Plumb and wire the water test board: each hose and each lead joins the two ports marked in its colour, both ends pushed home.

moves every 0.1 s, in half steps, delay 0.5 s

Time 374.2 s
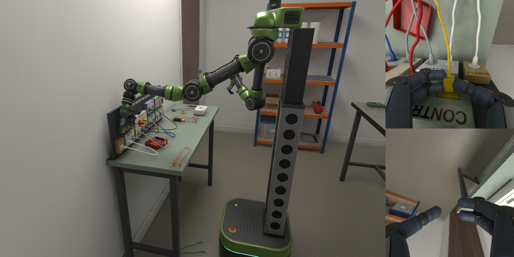C521 R587620748498596529404507472026t500478630i512521631m488521631e609616666 L410629582494599515467512406009t500512627i512486630m488486630e504574574

hold
hold
hold
L498498501t500492496i500507497m500507497
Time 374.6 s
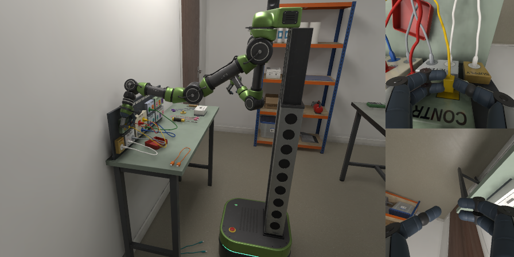C521 R586620748498596529404507472026t500478630i512521631m488521631e609616666 L410629582493599515467512406009t500512627i512486630m488486630e505576573

L500500500t500501500i500501500m500501500
Lt500502500i500499500m500499500
Lt500503500i500497500m500498500
L500498500t500503500i500496500m500497500
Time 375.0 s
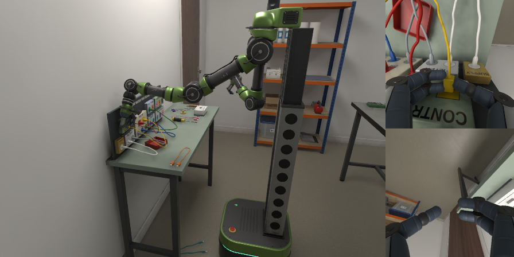C521 R587620748498596529404507472026t500478630i512521631m488521631e609616666 L410629582494599515467512406009t500512627i512486630m488486631e504575573

L502492499t500505501i500494500m500494500
L510476497t500506502m500493500
L522460496500496500500m500494500
L548456486498482499500i500499500m500496499
L576462475498464499500t500501501m500499500
L597476467497444503500m500501500
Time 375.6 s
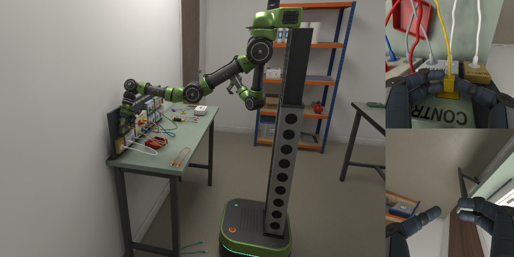C521 R586620748498596529404507472026t500478630i512521631m488521631e609616666 L410629582493599515467512406015t500516627i512483630m488484631e504575573

L604490465497432511500
L599498468497436526500m500502500
L593502470500446542500
L593502470508450554500
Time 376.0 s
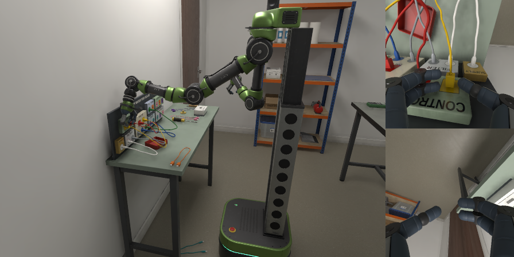C521 R586620748498596529404507472026t500478630i512521631m488521631e609616666 L413624581493599514470512405026t500521629i512479630m488477630e506578573

L597502469516446560500
L591502469528442558500
L581502471537440554500
L570502475547440546500
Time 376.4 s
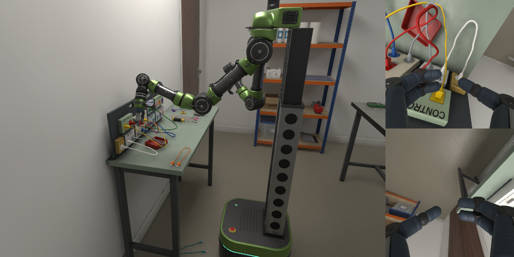C521 R586620748498596529404507472026t500478630i512521631m488521631e609616666 L430621575478597508507510401026t500522629i512479630m488479630e524596571

L560502478554442540500
L552502480560442534500
L547502482567440528500
L543500485571438522500
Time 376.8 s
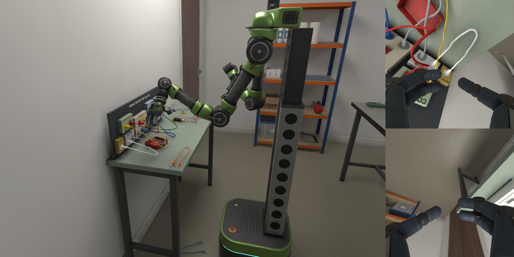C521 R587620748498596529404507472026t500478630i512521631m488521631e609616666 L445621570444583505532527409026t500522629i512479630m488479630e548610566

L540500486575438515500
L538500487579436507500
L536500487584436500500
L534500488586436493500
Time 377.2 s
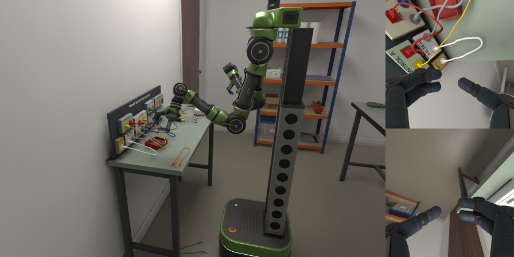C521 R586620748498596529404507472026t500478630i512521631m488521631e609616666 L455621567424565506549562439026t500522629i512479630m488479630e565615561

L534498488588436486500
L533498486587438478500
L535498485588440472500
L537496485583442465500
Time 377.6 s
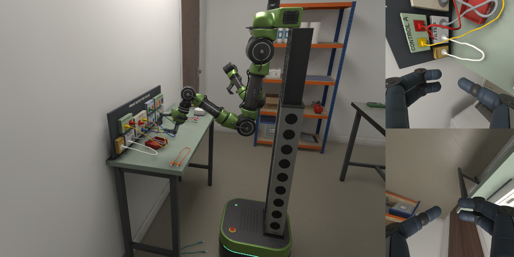C521 R586620748498596529404507472026t500478630i512521631m488521631e609616666 L461621564417556503556583493026t500522629i512479630m488479630e574616559

L541496484582444459500
L545496482576448454500
L551496481571448452500
L560496476562448448500
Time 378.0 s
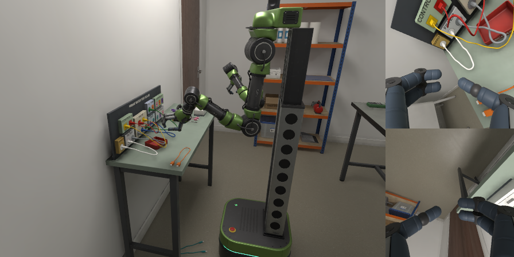C521 R586620748498596529404507472026t500478630i512521631m488521631e609616666 L466621562420561502554569548026t500522629i512479630m488479630e577616559

L571498472553446447500
L588502467540438444500
L604506465526432442500
L618512461511428440500
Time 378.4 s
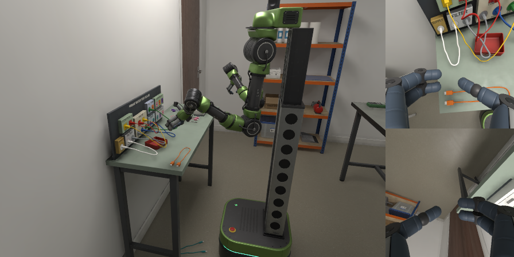C521 R586620748498596529404507472026t500478630i512521631m488521631e609616666 L474621559437577511538518591026t500522629i512479630m488479630e576616557

L620518460501430441500
L605522466497442455500
L580520474497456470500
L549512483497474484500
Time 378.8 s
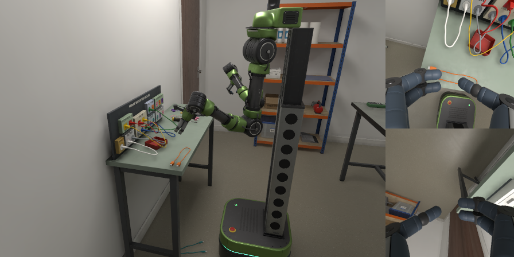C521 R586620748498596529404507472026t500478630i512521631m488521631e609616666 L485621555455587519510484598026t500522629i512479630m488479630e578616558

hold
L507502496499496498500
hold
hold
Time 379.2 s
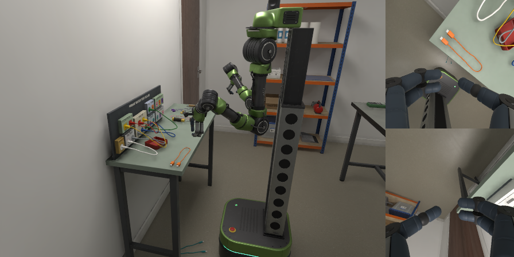C521 R587620748498596529404507472026t500478630i512521631m488521631e609616666 L505624549480598510465484592026t500522629i512479630m488479630e588616563

hold
B499497500
B496488500
R502500501 B492476500
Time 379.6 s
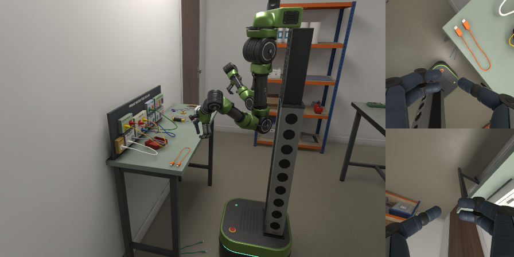C521 R586620748498596529404507472026t500478630i512521631m488521631e609616666 L511626547486599507453487587026t500522629i512479630m488479630e592615565

B489464500
B485454500
B483446500
B482442501
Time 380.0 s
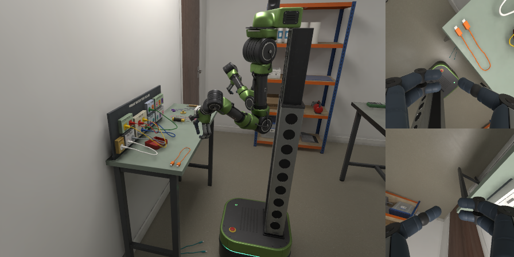C521 R587620749498595530404507472026t500478630i512521631m488521631e609616667 L511626547486599507453487587026t500522629i512479630m488479630e592615566

L502500499 B481441501
B481443500
B483448500
B486456500
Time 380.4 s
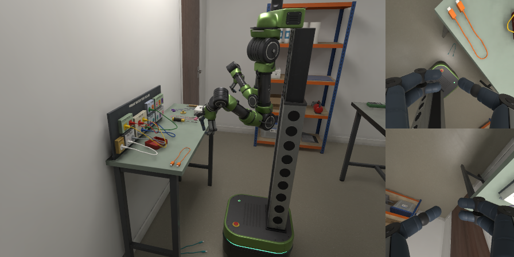C521 R598620767498596529404507472026t500478630i512521631m488521631e620616685 L523626565486599507453487587026t500522629i512479630m488479630e604615584

B489465500
B493476500
B496488500
hold
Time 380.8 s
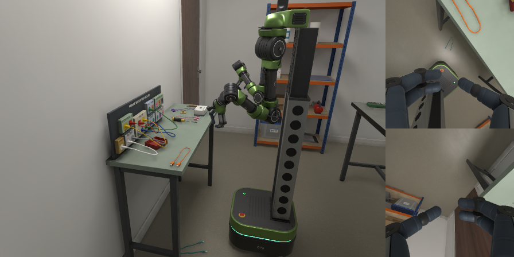C521 R611621787498596529404507471026t500478630i512521631m488521631e631616702 L536626586486599507453487587026t500522629i512479630m488479630e615615601

hold
hold
hold
hold
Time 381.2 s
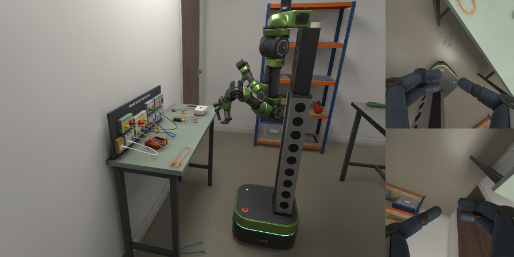C521 R619621800498596529404507471026t500478630i512521631m488521631e641616717 L544626599486599507453487587026t500522629i512479630m488479630e624615617

hold
hold
hold
hold
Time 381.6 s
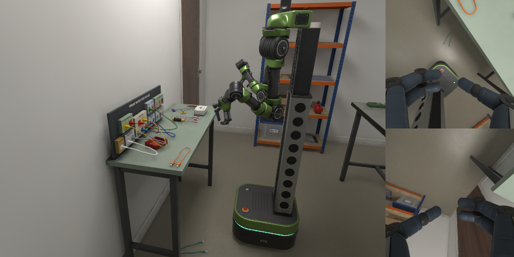C521 R618620798498595530404507471026t500478630i512521631m488521631e641616717 L543627597486599507453487587026t500522629i512479630m488479630e624615616

hold
R502504499 L502504499
R502512499e500512500 L502512499e500512500
R502522499e500524500 L502522499e500524500
